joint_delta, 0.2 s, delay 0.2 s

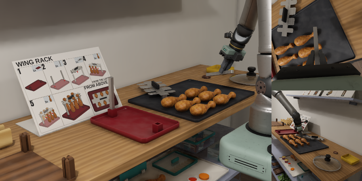R joints 24 7 -24 126 38 41 -56, 384 -256 134, 40 8 -91, -29 -93 -21, 15. Torso joints 488. Camera -421 1143 514, 68 -68 -29, -71 -70 -3

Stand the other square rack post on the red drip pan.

R414432531531380569840485
